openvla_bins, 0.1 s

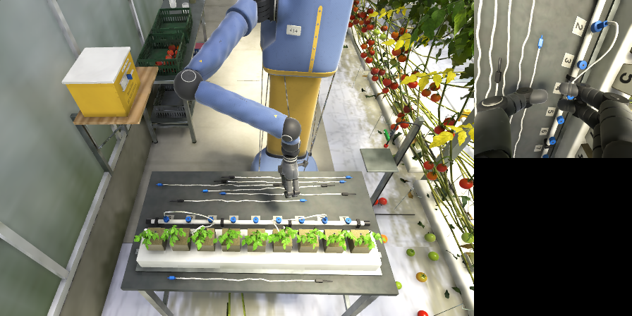R 233 153 1352, 5 82 58, 19 56 -81, 16, tips 0 -20 159, 15 19 160, -15 19 160. Base. Camera 2056, -4 -64 -77

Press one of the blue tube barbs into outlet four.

139 128 133 138 135 135 27 128 128 128 128 128 128 128 128 128 128 128 128
